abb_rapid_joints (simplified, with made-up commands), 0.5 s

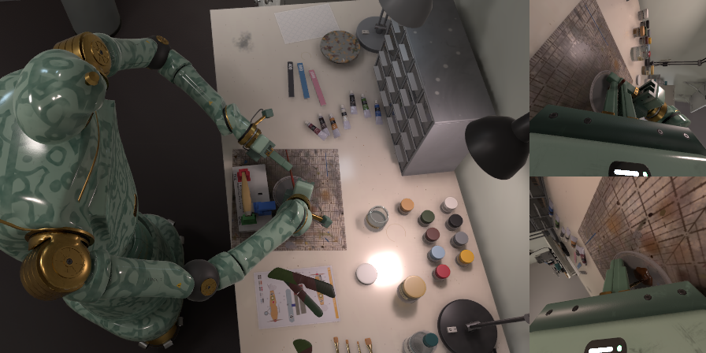R joints 58 2 -58 49 86 -50 -123, 612 79 17, 27 69 -67, -24 -62 -74, 0. L joints 35 42 -55 105 18 -31 112, 559 127 69, 76 -49 -43, 11 -56 82, 4. Torso joints 286. Base. Camera 422 -522 1354, 5 43 -90, 100 -6 3
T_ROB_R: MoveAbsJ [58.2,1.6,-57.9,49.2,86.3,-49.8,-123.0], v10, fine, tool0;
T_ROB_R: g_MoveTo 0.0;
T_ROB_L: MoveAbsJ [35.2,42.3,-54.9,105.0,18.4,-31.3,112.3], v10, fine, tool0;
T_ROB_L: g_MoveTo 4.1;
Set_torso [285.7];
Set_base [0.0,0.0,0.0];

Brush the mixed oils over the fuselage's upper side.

T_ROB_R: MoveAbsJ [58.2,0.8,-57.9,47.2,86.6,-50.0,-124.0], v20, fine, tool0;
T_ROB_L: MoveAbsJ [30.3,44.4,-52.3,109.7,16.4,-32.7,113.2], v60, fine, tool0;
T_ROB_L: g_MoveTo 0.0;
